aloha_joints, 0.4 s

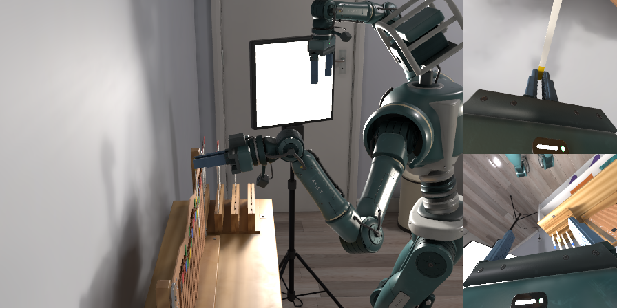R joints 145 12 -103 83 -37 97 -112, 352 -6 427, 0 0 -100, 0 100 0, 110. L joints -2 55 63 105 50 -67 -2, 377 692 374, 87 46 -17, -47 88 0, 10. Torso joints 432. Base. Camera -302 1728 849, 47 -81 -35, -87 -49 -3
[-0.036, 0.954, 1.096, 1.836, 0.880, -1.162, -0.027, 0.09, 2.525, 0.214, -1.800, 1.454, -0.653, 1.699, -1.951, 1.00, 0.432, 0.000, 0.000, 0.000]

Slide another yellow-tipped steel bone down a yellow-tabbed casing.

[-0.003, 1.015, 1.036, 1.700, 0.899, -1.087, -0.065, 0.00, 2.526, 0.214, -1.800, 1.455, -0.652, 1.699, -1.950, 1.00, 0.432, 0.000, 0.000, 0.000]
